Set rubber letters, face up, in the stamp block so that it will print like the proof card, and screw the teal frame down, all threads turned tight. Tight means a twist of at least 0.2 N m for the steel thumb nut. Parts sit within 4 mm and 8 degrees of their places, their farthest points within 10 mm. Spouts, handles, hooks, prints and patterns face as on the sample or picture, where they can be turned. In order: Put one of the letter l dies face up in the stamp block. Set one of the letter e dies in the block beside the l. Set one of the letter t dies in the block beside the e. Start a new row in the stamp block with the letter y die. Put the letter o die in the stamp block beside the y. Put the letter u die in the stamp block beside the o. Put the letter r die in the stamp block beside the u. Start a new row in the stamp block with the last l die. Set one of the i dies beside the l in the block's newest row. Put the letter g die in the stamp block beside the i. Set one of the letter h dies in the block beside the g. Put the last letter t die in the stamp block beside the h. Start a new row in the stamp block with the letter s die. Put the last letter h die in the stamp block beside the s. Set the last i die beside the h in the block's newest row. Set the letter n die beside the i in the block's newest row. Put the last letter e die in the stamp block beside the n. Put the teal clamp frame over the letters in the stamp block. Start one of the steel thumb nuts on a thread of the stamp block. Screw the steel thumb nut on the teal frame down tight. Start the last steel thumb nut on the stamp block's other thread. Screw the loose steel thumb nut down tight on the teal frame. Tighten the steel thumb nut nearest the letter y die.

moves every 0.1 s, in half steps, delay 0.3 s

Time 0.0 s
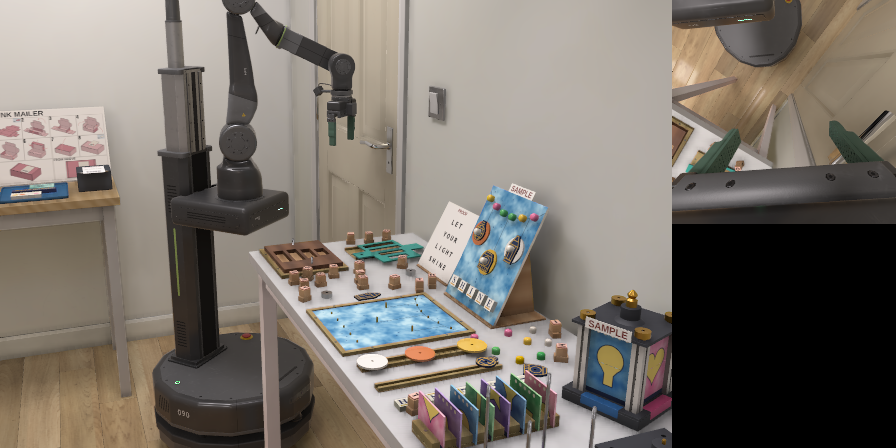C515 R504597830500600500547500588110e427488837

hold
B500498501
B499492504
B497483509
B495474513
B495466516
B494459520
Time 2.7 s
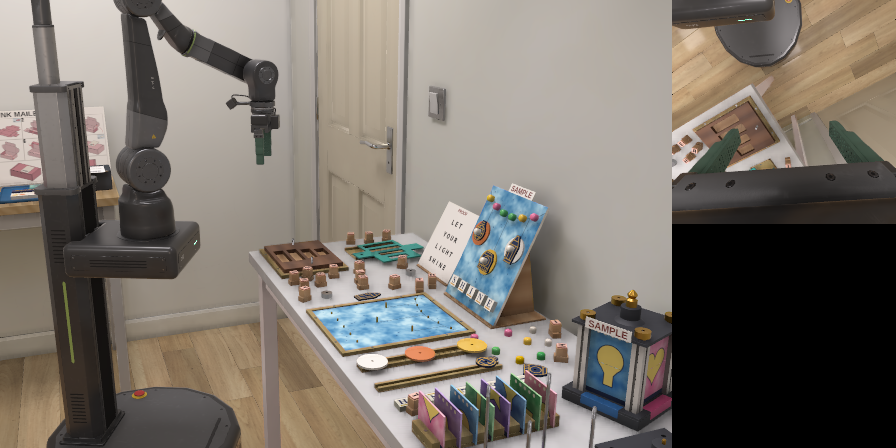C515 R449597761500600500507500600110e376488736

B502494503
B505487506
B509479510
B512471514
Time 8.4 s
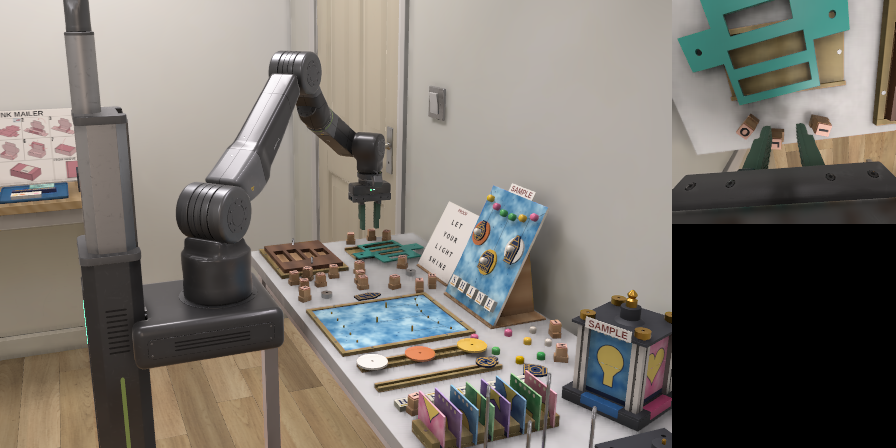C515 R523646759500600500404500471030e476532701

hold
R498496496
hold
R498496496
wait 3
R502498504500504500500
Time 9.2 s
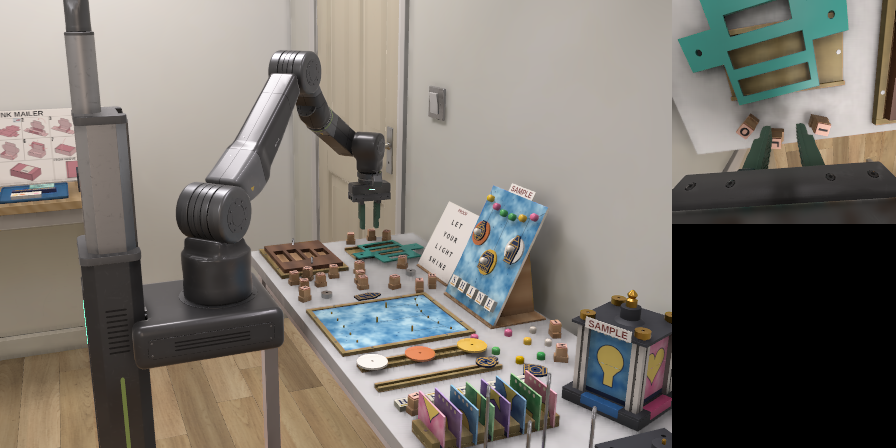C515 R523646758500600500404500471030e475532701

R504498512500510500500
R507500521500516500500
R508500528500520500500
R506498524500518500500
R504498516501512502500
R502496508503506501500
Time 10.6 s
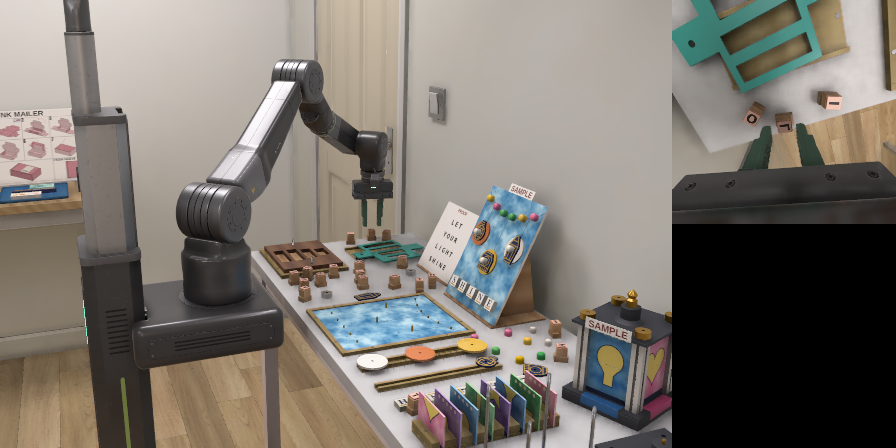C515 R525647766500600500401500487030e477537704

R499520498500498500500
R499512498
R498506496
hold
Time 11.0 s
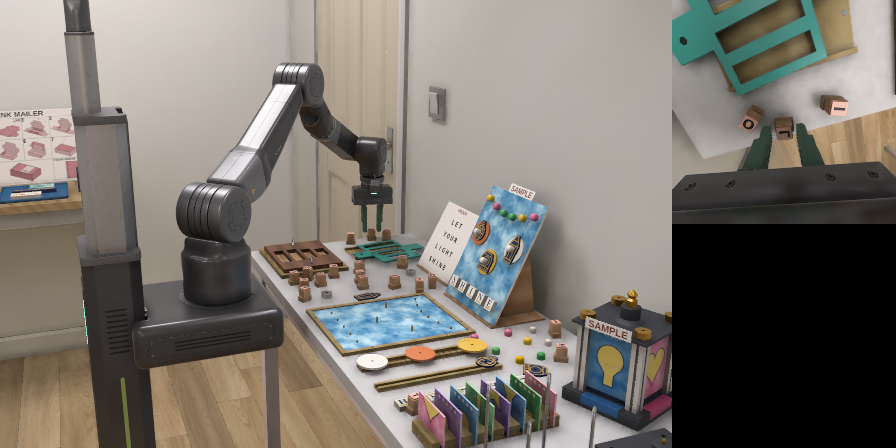C515 R525652766500600500401500486030e477540706

hold
R499498498500500500470
hold
hold
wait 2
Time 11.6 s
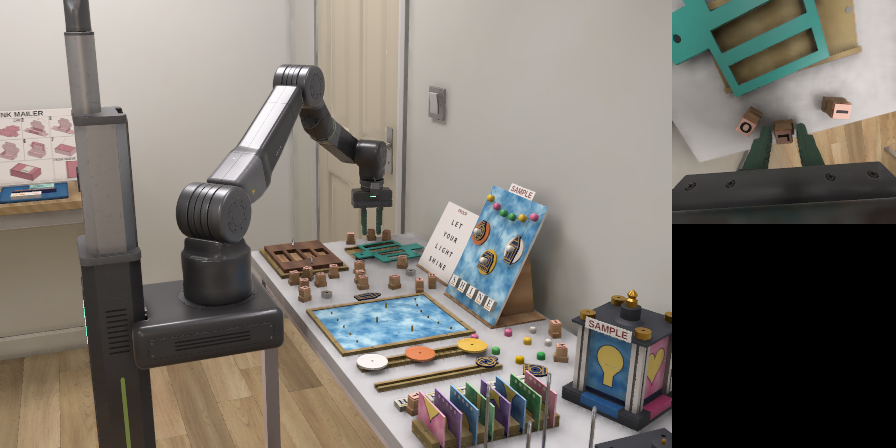C515 R525652765500600500401500486030e477540706

hold
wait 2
R499490498
R499478498
R499460498
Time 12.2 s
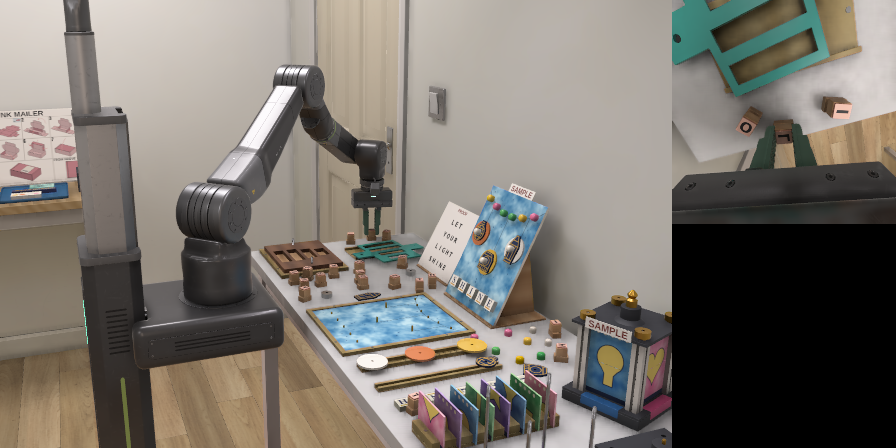C515 R525652765500600500401500486019e477540706

R498446496
R491442487
R480446472500496500500
R465460451500492500500
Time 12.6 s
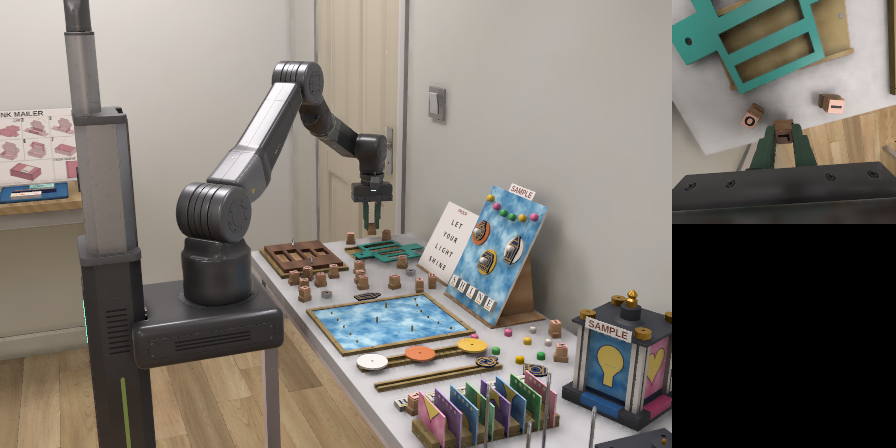C515 R525645765500600500401500486019e476536704

R449476430500492500500
R437488416500490500500
R430494408498488501500
R428498405498488501500
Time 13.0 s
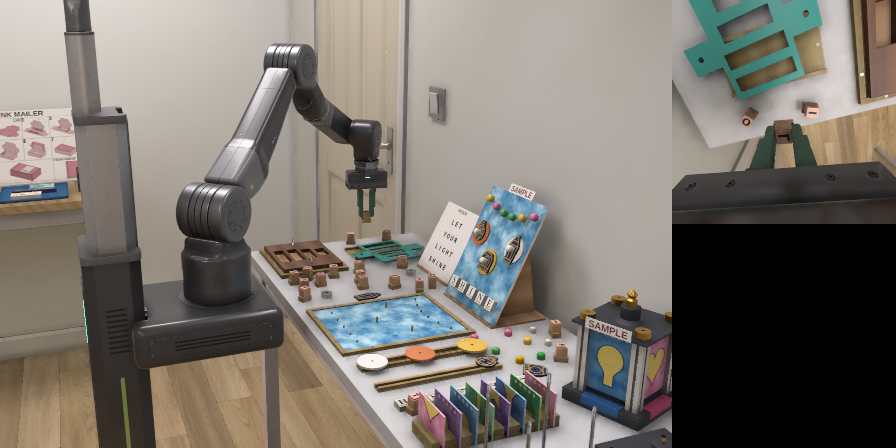C515 R516636753500600500402500480019e471524696

R428498405500488500500
R433500409500488500500
R439504417498488501500
R453510437498492501500
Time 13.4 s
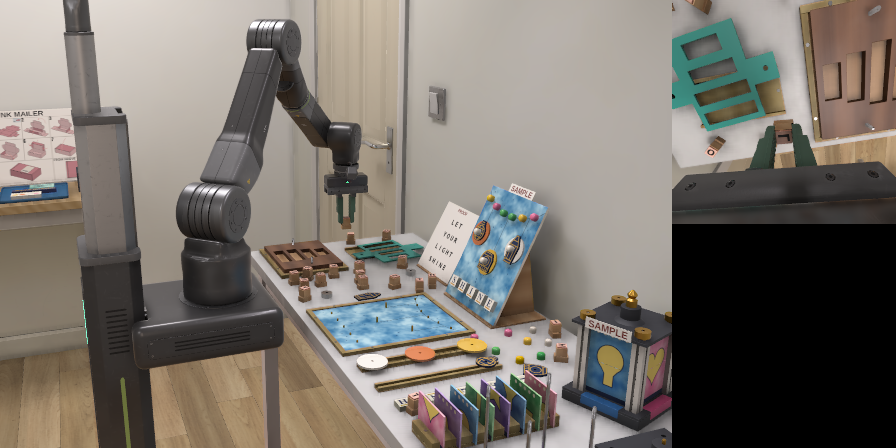C515 R500636733500600500404500471019e463511684

R467514456500494500500
R483514477
R495512491
hold
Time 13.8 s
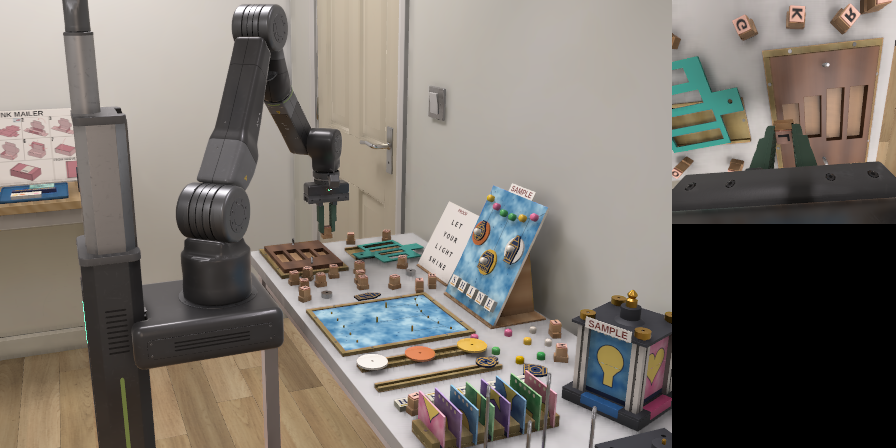C515 R491639721500600500406500466019e458505678

hold
hold
R499504498
R500510500
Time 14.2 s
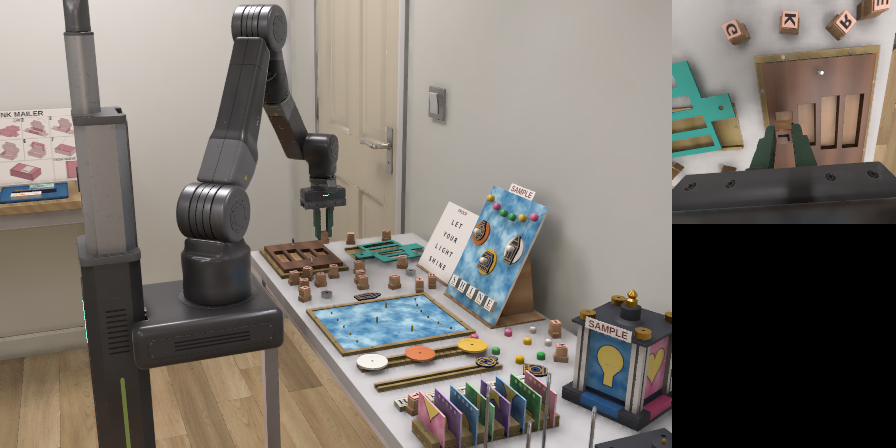C515 R491640720500600500406500466019e458506679

R500518500
R499524498
R499526498
R499524498
R500520496
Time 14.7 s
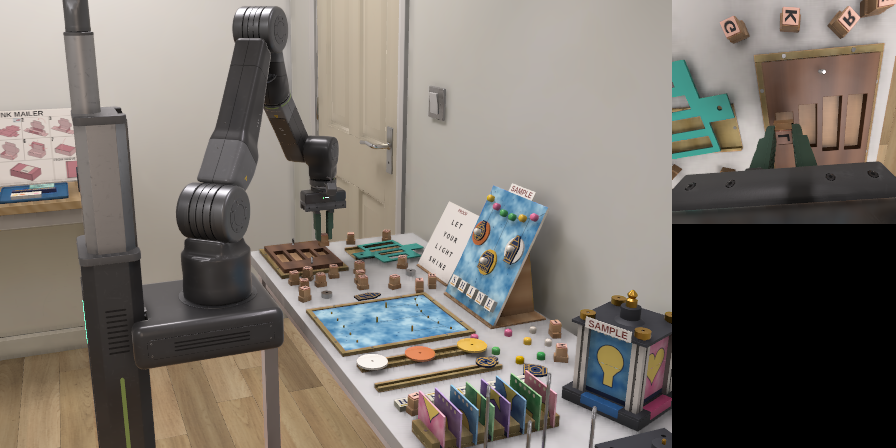C515 R491643721500600499406500466019e459508682

R502514495
R502510495
R500508496
R500504496
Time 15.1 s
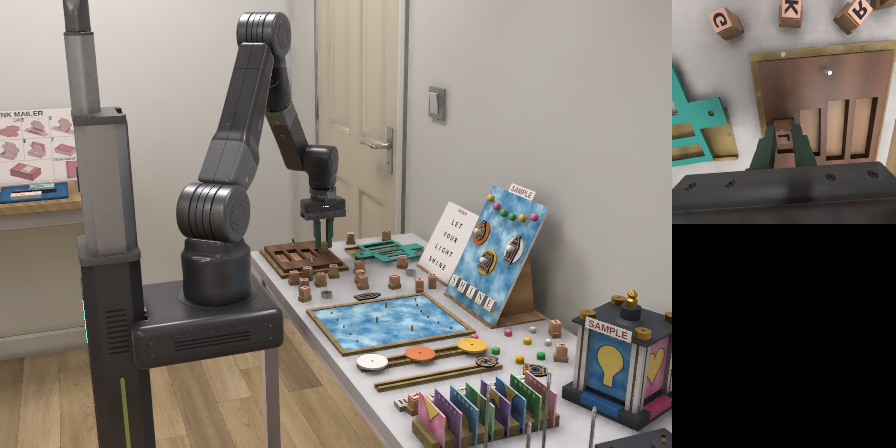C515 R491649720500600500406500466019e460510685

R501502497
hold
hold
R499502498500500500510
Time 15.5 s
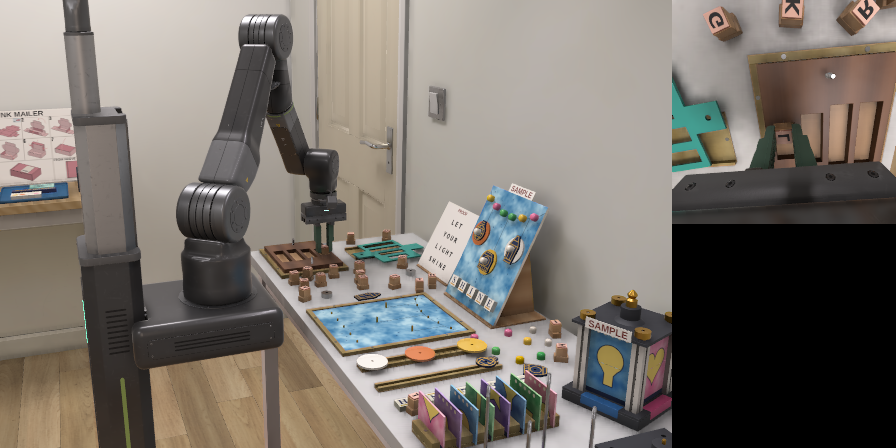C515 R491650720500600500406500466019e461511685

R499502498500500500505
hold
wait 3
R499494498
R499490498
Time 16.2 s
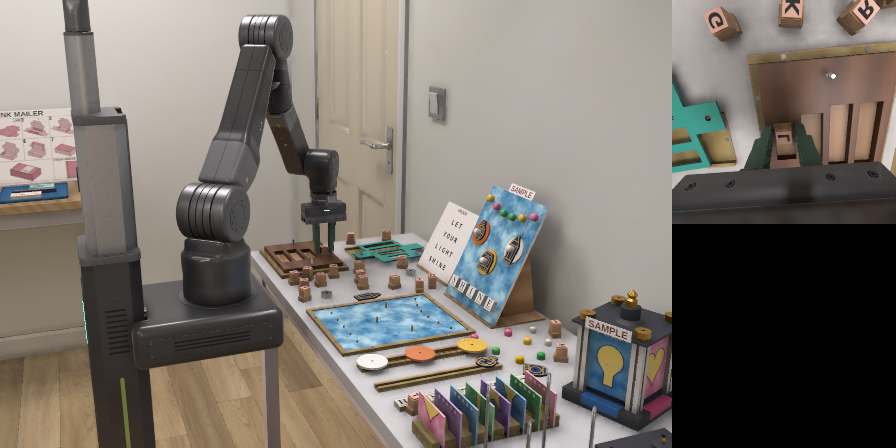C515 R491650720500600499406500466024e461511686

R499484498
R501474497
R504466495500502500500
R512464493500506500500
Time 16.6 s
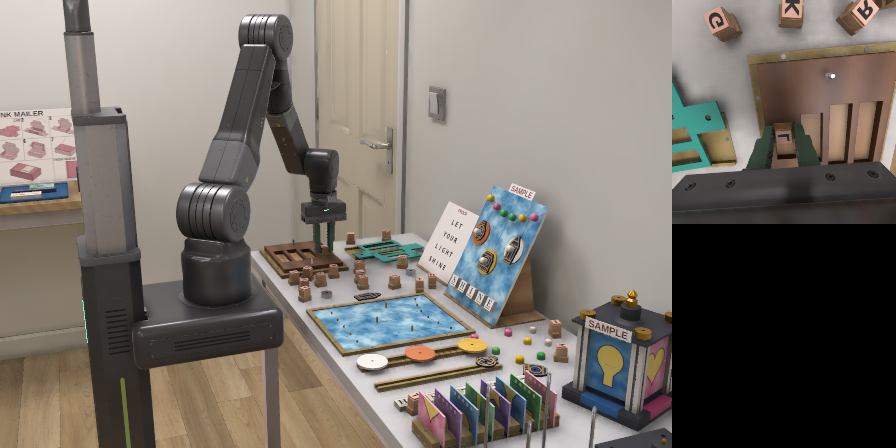C515 R491649720500600499406500466024e460510684

R533470489500514500506
R561480483500526500500
R584488475500536500500
R602496470500542500500
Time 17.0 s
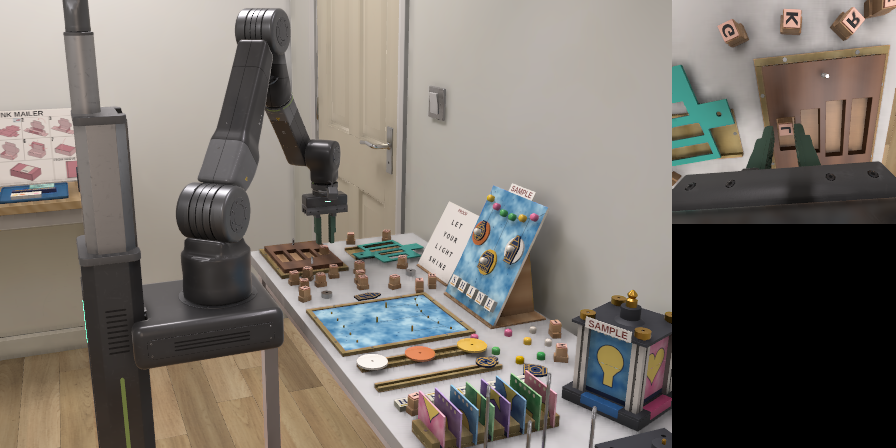C515 R495642719500600500404500471024e460507679

R612500467500546500500
R614500468500548500500
R610502468499546498500
R599506469499542498500
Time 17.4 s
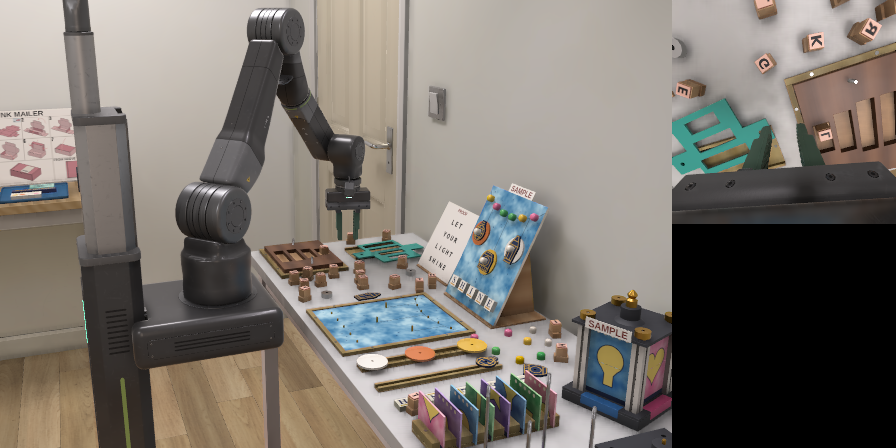C515 R516640713499600500400499501030e472509676

R580510475502534499500
R556516481502522499500
R531518490499512498500
R512516496
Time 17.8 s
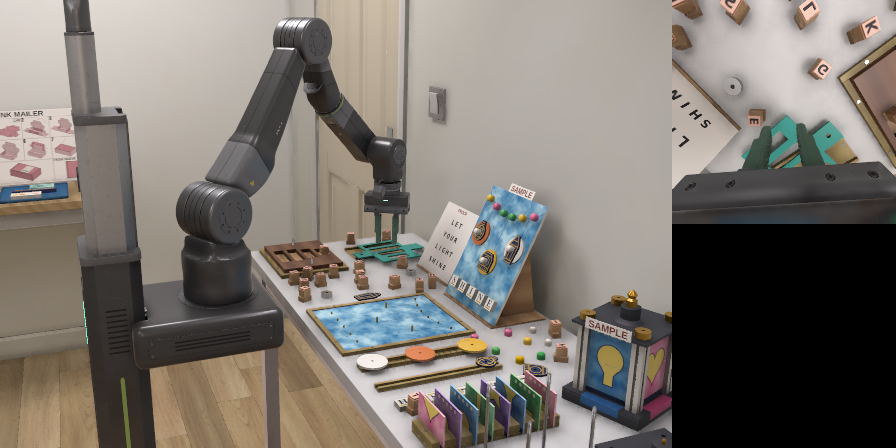C515 R538642707499600500405499532030e485515675

R499510498
hold
hold
hold
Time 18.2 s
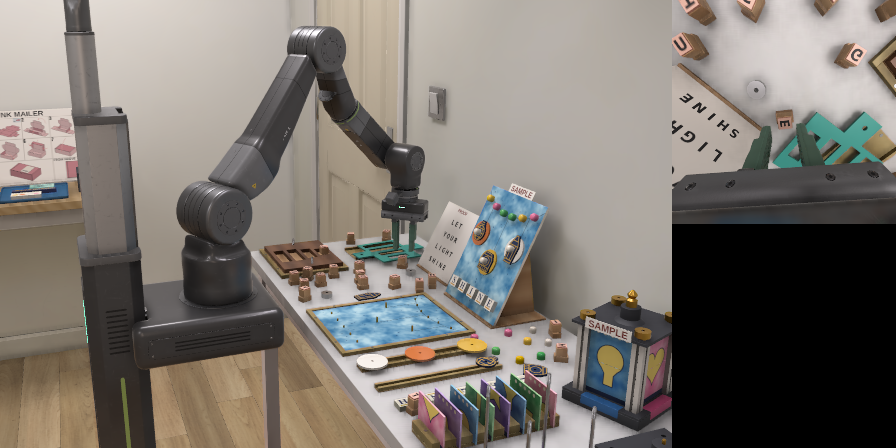C515 R543646706500600500407500538030e489518676

R499502498
R499506498500498500500
R497514499
R496518497502496499500
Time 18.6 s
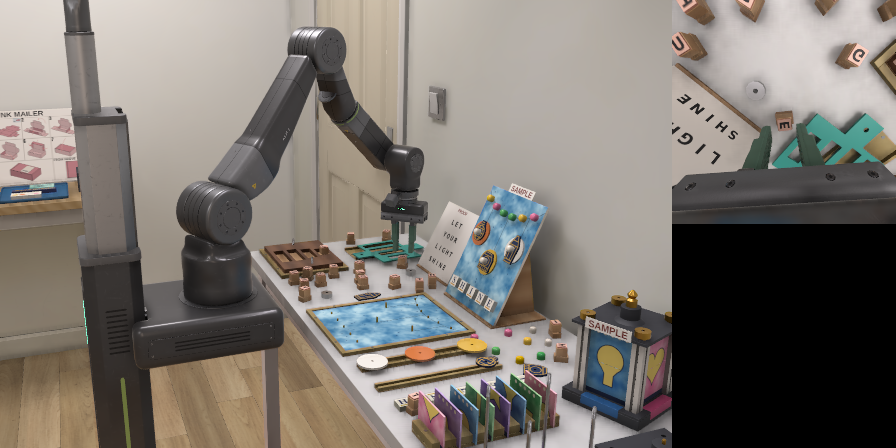C515 R543646706500600500407500537030e489518676

R496520497
R499520498
R499514498
R499508498500500500500
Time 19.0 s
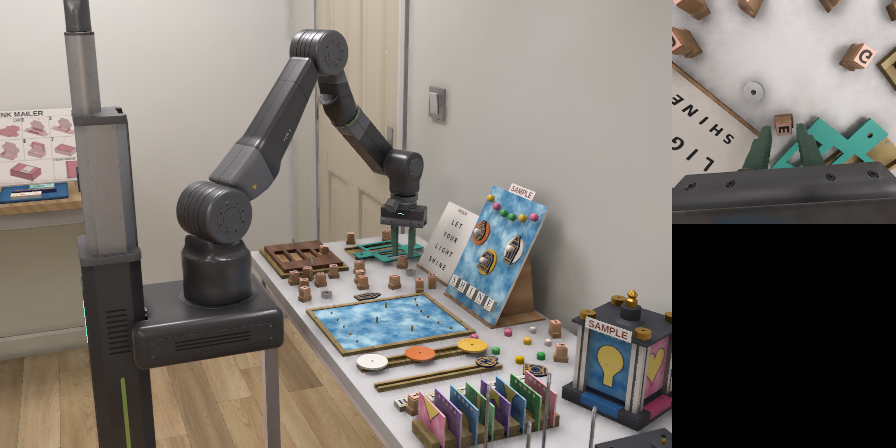C515 R542650706500600500406500535030e490519677

hold
hold
R500498500500500500470
hold
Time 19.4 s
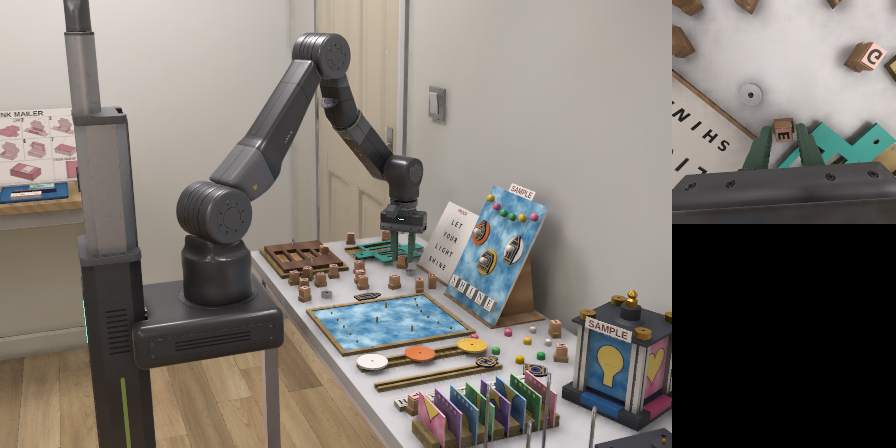C515 R542652706500600500406500535030e492521678

hold
hold
hold
hold
hold
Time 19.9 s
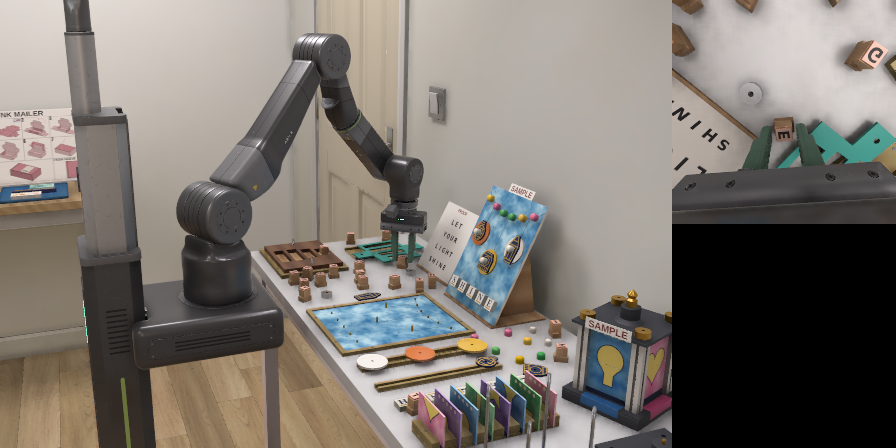C515 R542652706500600500406500535020e492521678

hold
R498490496
R498480496
R499462498
R497446499
R486442503500494500500
